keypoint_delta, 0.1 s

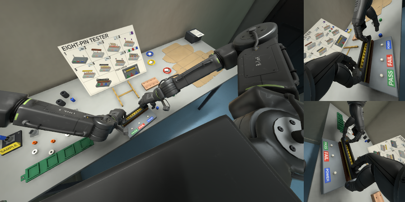R -23 549 288, -2 100 1, -99 -2 10, 42, tips 13 12 104, 20 66 105, 5 67 105, -8 34 55, -18 33 50. L -153 547 209, 0 100 0, -10 0 -100, 19, tips 13 -24 104, 20 -55 105, 4 -55 105, -9 -36 47, -18 -35 43. Base. Camera 1435, 0 86 51, 100 0 0

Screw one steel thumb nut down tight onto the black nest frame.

R500507501500498498509501497t500500500i501501500m500499501l500500500 L499500500500499515500499485t502475490i497514495m501511495r500501500l500501500 B500500500
